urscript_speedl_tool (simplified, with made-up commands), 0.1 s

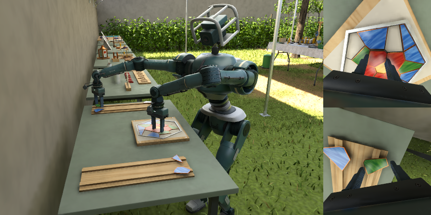R -444 573 1688, 0 100 0, -63 0 78, 74. L -24 566 1249, 0 100 1, -76 0 65, 46. Base. Camera 1400, 0 34 94, 100 1 0

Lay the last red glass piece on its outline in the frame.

right: speedl(in_tool([0.000, 0.000, 0.000, 0.00, 0.00, 0.00]), a=5)
right: rq_move(124)
left: speedl(in_tool([0.000, 0.000, 0.000, 0.00, 0.00, 0.00]), a=5)
left: rq_move(113)
set_base([0.000, 0.000, 0.00])
